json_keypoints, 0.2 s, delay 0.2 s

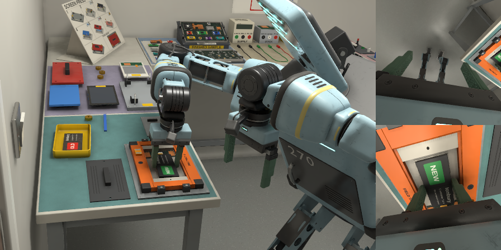R 417 -293 31, 4 -6 -100, 93 -37 7, 58. L 431 34 192, 0 0 -100, 0 -100 0, 110. Base. Camera 1082 621 713, -56 -70 -44, -80 59 8
{"right": {"points": [411.7, -285.3, 150.4, 381.1, -278.7, 28.2, 452.9, -307.5, 33.3]}, "left": {"points": [430.8, 34.0, 312.4, 430.8, -31.0, 192.4, 430.7, 99.0, 192.4]}, "base": [0.0, 0.0, 0.000]}

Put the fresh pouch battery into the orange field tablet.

{"right": {"points": [415.5, -292.0, 145.6, 383.3, -278.9, 25.1, 450.7, -306.1, 26.1]}, "left": {"points": [430.8, 34.3, 312.4, 430.8, -30.8, 192.4, 430.7, 99.2, 192.3]}}
